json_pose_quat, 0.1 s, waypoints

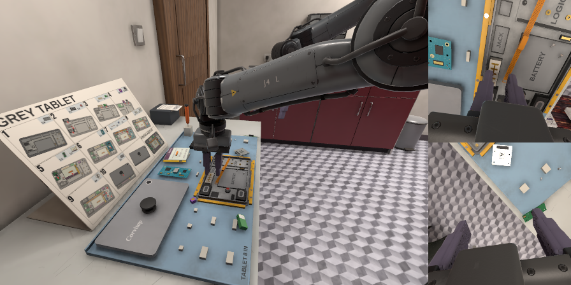R 110 -213 144, 18 21 -96, 76 -65 0, 94. L 298 34 52, 1 0 -100, -99 11 -1, 21. Base. Camera 254 511 395, 7 -88 -47, -100 -8 -1
{"right": {"position": [0.110, -0.213, 0.144], "rotation": [0.056, -0.898, -0.417, -0.125], "gripper": 0.094}, "left": {"position": [0.298, 0.034, 0.052], "rotation": [0.003, -0.667, 0.745, -0.003], "gripper": 0.021}, "base": [0.000, 0.000, 0.000]}

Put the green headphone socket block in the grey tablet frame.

{"left": {"position": [0.258, 0.101, 0.059], "rotation": [0.016, -0.713, 0.701, -0.007], "gripper": 0.027}, "base": [0.001, 0.000, 0.000]}
